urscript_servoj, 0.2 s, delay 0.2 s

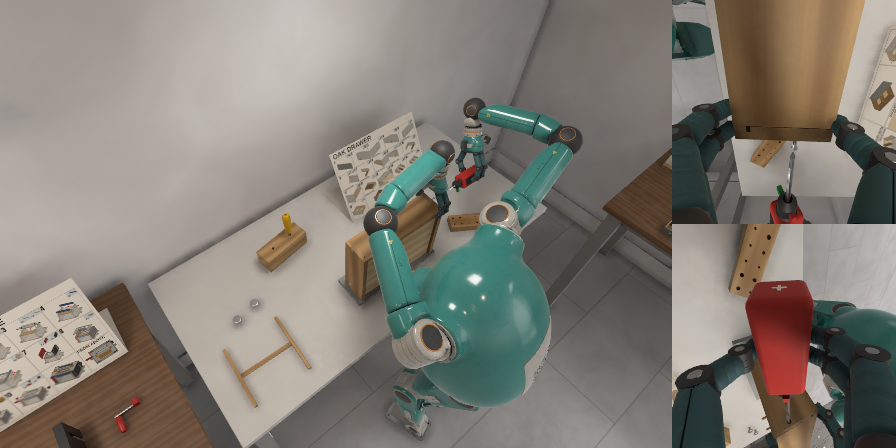R joints 85 124 -73 108 -46 102 25, 244 -459 271, -33 34 -88, -87 26 42, 35, tips 0 -27 145, 12 25 146, -12 25 146. L joints 130 -3 -65 65 103 -96 -98, 290 -256 280, 0 0 -100, 96 -28 0, 87, tips 0 53 146, 12 -52 147, -12 -52 147. Torso joints 450. Base. Camera -38 657 1403, 38 -47 -80, -79 -61 -2
servoj([1.4752, 2.1703, -1.2684, 1.8790, -0.8107, 1.7766, 0.4384]) # right
rq_move(185) # right
set_thumb([0.000, -0.027, 0.145]) # right
set_index([0.012, 0.025, 0.146]) # right
set_middle([-0.012, 0.025, 0.146]) # right
servoj([2.2758, -0.0609, -1.1386, 1.1339, 1.8021, -1.6806, -1.7149]) # left
rq_move(78) # left
set_thumb([0.000, 0.053, 0.146]) # left
set_index([0.012, -0.052, 0.147]) # left
set_middle([-0.012, -0.052, 0.147]) # left
set_torso([0.450])
set_base([0.000, 0.000, 0.0000])

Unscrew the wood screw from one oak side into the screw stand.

servoj([1.4757, 2.1661, -1.2623, 1.8876, -0.8053, 1.7716, 0.4526]) # right
rq_move(214) # right
set_thumb([0.000, 0.015, 0.122]) # right
set_index([0.012, -0.010, 0.130]) # right
set_middle([-0.012, -0.012, 0.128]) # right
servoj([2.2758, -0.0601, -1.1387, 1.1361, 1.8020, -1.6806, -1.7141]) # left
rq_move(108) # left
set_thumb([0.000, 0.001, 0.132]) # left
set_index([0.012, -0.009, 0.139]) # left
set_middle([-0.012, -0.009, 0.140]) # left
set_base([0.000, 0.000, -0.0001])
